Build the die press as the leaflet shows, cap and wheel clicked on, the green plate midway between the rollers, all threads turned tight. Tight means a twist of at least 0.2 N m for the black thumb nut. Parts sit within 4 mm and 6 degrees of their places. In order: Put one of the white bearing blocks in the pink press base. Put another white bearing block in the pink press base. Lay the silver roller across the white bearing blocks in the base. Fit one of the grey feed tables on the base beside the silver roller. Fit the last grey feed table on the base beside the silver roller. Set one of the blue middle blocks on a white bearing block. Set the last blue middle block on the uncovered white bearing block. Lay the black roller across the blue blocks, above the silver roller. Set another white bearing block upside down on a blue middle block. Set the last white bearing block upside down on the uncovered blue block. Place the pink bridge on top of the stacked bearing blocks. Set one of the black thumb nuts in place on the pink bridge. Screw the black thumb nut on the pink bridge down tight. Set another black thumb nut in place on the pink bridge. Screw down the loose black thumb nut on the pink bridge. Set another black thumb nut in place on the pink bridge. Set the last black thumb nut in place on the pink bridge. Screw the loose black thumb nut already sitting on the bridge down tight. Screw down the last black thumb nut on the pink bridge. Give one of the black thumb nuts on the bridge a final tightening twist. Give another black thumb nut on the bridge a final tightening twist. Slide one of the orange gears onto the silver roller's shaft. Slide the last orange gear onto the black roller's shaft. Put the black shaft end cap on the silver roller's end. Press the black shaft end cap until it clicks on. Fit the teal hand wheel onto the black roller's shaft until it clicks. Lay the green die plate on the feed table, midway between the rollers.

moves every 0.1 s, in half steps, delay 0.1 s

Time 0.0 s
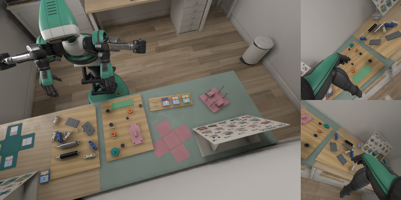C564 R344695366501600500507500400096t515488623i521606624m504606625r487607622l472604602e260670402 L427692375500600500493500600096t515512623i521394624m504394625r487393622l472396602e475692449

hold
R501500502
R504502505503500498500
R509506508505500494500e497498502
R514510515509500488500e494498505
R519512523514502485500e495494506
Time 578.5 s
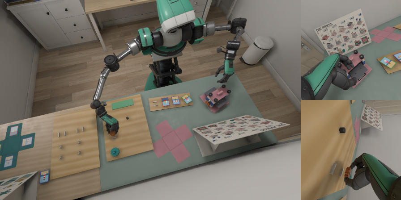C564 R430739303494566425600499491017t515523624i515567625m507544566r490540558l479541553e423702421 L610712389470595493476499597033t515477624i524429625m507429625r490460566l479461560e660686488

R595478527523510483500m500501498r500501499l500501499 L476530471
R604486530524510482500e491484512 L488514487
R607486530524510482500 Le498496497
R605488531524510482500r500501499 L500500500
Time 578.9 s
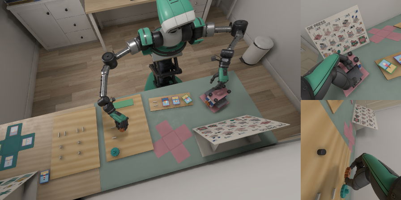C564 R446734308496575434598491484017t515523624i515567625m507544563r490541557l478542552e421698424 L604719382470595493476499597033t515477624i524429625m507429625r490460566l479461560e658685480

R605488531526512481500
R604492530526512481500
R606488529526510481500
R606488529524510482500
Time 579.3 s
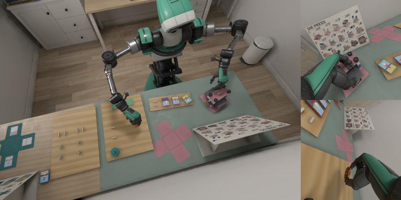C564 R469732315501586449595483474018t515523624i515567625m507545563r490542556l478542551e421696423 L604719382470595493476500597033t515477624i524429625m507429625r490460566l479461560e658684480

R606490529524512482500
R604490530526512481500e523486473
R604490530526510481500e524484475
R604490530524510482500e529486471
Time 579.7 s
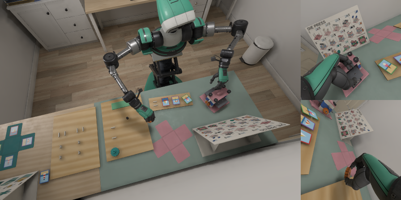C564 R492730322510593465590476462018t515523624i515567625m507545563r490542556l478542551e425694418 L604719382470595493476500597033t515477624i524429625m507429625r490460566l479461560e658685480

R604490530524512482500e533488468
R603490528524512482500e535486469
R604492530524510482500
R604490530524510482500
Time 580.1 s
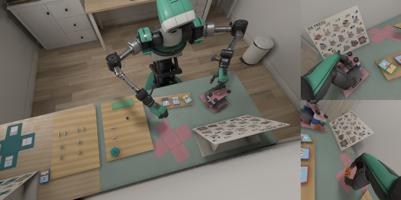C564 R518728330521596483582473449018t515523624i515567625m507545563r490542556l478542551e432691412 L604719382470595493476500597033t515477624i524429625m507429625r490460566l479461560e658684480

R603490528524512482500
R601492529524512482500e547484470
R603492531524512482500
R604490530524512482500
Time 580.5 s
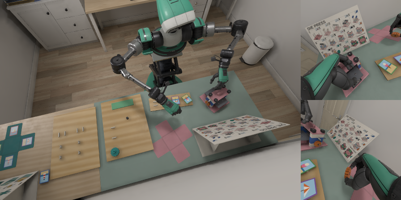C564 R541727336533594499574473438018t515523624i515567625m507545563r490542556l478542551e442689405 L604719382470595493476500597033t515477624i524429625m507429625r490460566l479461560e658685480

R603490528524512482500
R603492528524512482500e559490476
R603492531524510482500e563488478
R604492530524510482500e564488482
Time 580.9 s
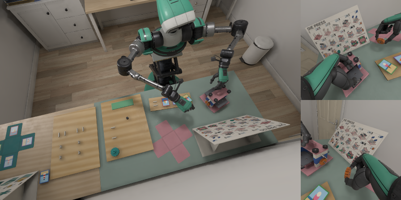C564 R564725343545588512564477427018t515523624i515567625m507545563r490542556l478542551e454687399 L604719382470595493476500597033t515477624i524429625m507429625r490460566l479461560e658685480

R601496529524512482500
R589506526521510485500
R570522520516508488500
R542538513510506493500
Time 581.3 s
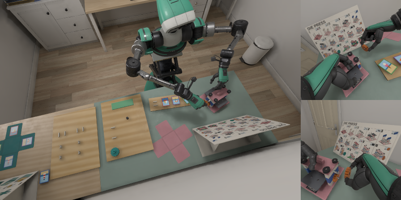C564 R586724350557579523556483419018t515523624i515567625m507545563r490542556l478542551e468686396 L604719382470595493476500597033t515477624i524429625m507429625r490460566l479461560e658684480

R519546506
R504538502500502497500e510506497
R500524500
hold
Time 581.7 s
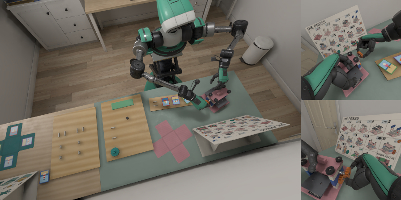C564 R592733352561575525553485417018t515523624i515567625m507545563r490542556l478542551e473688395 L604719382470595493476500597033t515477624i524429625m507429625r490460566l479461560e658684480

hold
R498500501
hold
hold
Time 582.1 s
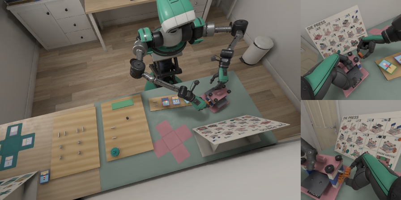C564 R592734352561575525553485417018t515523624i515567625m507545563r490542556l478542551e473688395 L604719382470595493476500597033t515477624i524429625m507429625r490460566l479461560e658684480

R500498500
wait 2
R501498502501500502500
R501498502504500502500
R501498502505500504500
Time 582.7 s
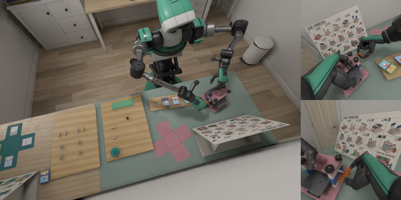C564 R592734352561575525553485417018t515523624i515567625m507545563r490542556l478542551e474688394 L604719382470595493476500597033t515477624i524429625m507429625r490460566l479461560e658684480

R501498502508500504500
R502498503509502506500
R502498503509502506500
R504498502506500505500
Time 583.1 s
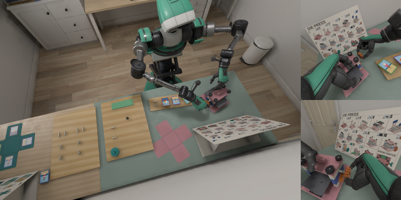C564 R592734352559576529553491416018t515523624i515567625m507545563r490542556l478542551e475689394 L604719382470595493476500597033t515477624i524429625m507429625r490460566l479461560e658684480

R504500502505500504500
R505500504
R505500504
R508500504
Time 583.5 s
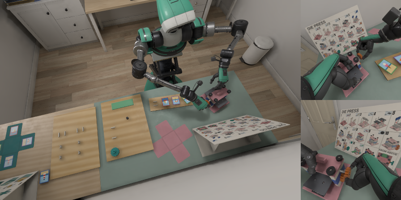C564 R593734353556576532553497415018t515523624i515567625m507545563r490542556l478542551e477689394 L604719382470595493476500597033t515477624i524429625m507429625r490460566l479461560e658684480

R509498506
R510498507
R512498509
R514498509
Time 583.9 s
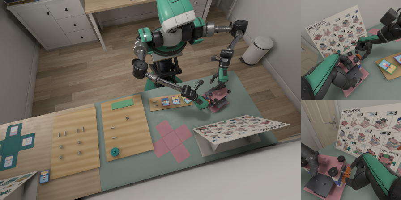C564 R595733354556576532553496415018t515523624i515567625m507545563r490542556l478542551e478688394 L604719382470595493476500597033t515477624i524429625m507429625r490460566l479461560e658684480

R514498509
R510498507
R506498505
hold
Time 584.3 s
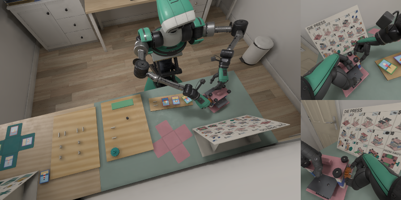C564 R598734356556576532553497415018t514523624i515567625m507545563r490542556l478542551e480687394 L604719382470595493476500597033t515477624i524429625m507429625r490460566l479461560e658684480

R501498502t504523494r500501499
hold
hold
hold
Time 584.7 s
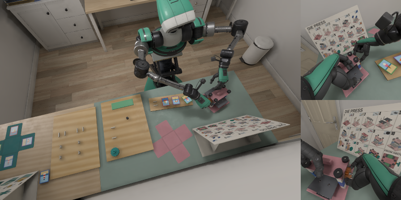C564 R598734356556576532553496415018t515523624i515567625m507545563r490543556l478542551e480687394 L604719382470595493476500597033t515477624i524429625m507429625r490460566l479461560e658684480

Rt502512498i502488497
Rt499500500i500499500
Rt500499500i500501500
Rt500499500i500502500
